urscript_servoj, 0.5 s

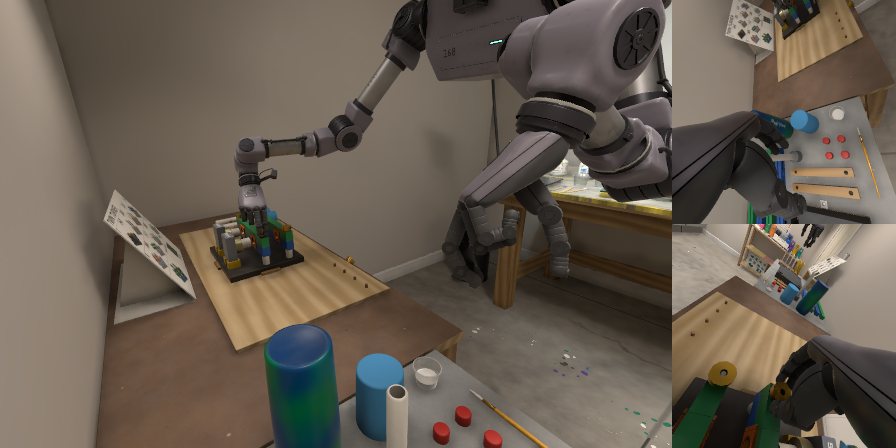R joints 22 27 66 61 -87 -87, 484 -400 144, -1 -2 -100, 26 97 -2, 21, tips 15 29 124, 22 65 125, 5 65 124, -12 43 55, -28 40 51. L joints 9 20 119 31 -103 -49, 450 342 298, 4 37 -93, -52 80 30, 65, tips 15 -7 125, 24 -86 125, 5 -87 125, -11 -40 66, -27 -37 60. Torso joints 796. Base. Camera 772 510 466, -49 -81 -32, -84 53 -5
servoj([0.3782, 0.4767, 1.1466, 1.0695, -1.5264, -1.5123]) # right
rq_move(200) # right
set_thumb([0.015, 0.029, 0.124]) # right
set_index([0.022, 0.065, 0.125]) # right
set_middle([0.005, 0.065, 0.124]) # right
set_ring([-0.012, 0.043, 0.055]) # right
set_little([-0.028, 0.040, 0.051]) # right
servoj([0.1494, 0.3546, 2.0706, 0.5450, -1.7938, -0.8561]) # left
rq_move(83) # left
set_thumb([0.015, -0.007, 0.125]) # left
set_index([0.024, -0.086, 0.125]) # left
set_middle([0.005, -0.087, 0.125]) # left
set_ring([-0.011, -0.040, 0.066]) # left
set_little([-0.027, -0.037, 0.060]) # left
set_torso([0.796])
set_base([0.000, 0.000, 0.0000])

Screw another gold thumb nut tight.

servoj([0.0162, 0.4215, 1.5896, 0.5822, -0.9771, -0.2764]) # right
rq_move(240) # right
set_thumb([0.019, 0.053, 0.116]) # right
set_index([0.021, 0.051, 0.121]) # right
set_middle([0.005, 0.056, 0.121]) # right
set_ring([-0.012, 0.043, 0.056]) # right
servoj([0.1495, 0.3545, 2.0712, 0.5425, -1.7947, -0.8571]) # left
set_thumb([0.015, -0.007, 0.124]) # left
set_index([0.024, -0.086, 0.126]) # left
set_middle([0.005, -0.088, 0.125]) # left
set_ring([-0.011, -0.040, 0.065]) # left
set_base([0.000, 0.000, 0.0001])
